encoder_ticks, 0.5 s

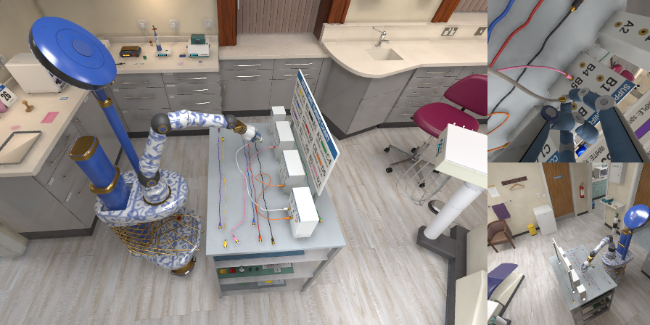R joints -25 19 -10 90 6 26 -4, 670 186 1027, 68 19 -71, 68 21 70, 18, tips 0 28 102, 12 2 146, -10 1 146. Torso joints 410. Base. Camera 489 -797 1968, 6 65 -75, 100 -7 2
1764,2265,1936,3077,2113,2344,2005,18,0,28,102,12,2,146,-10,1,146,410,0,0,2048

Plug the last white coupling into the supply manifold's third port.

1680,2349,1796,2939,2015,2427,2236,3,0,28,102,-3,-1,139,4,1,140,410,0,0,2048
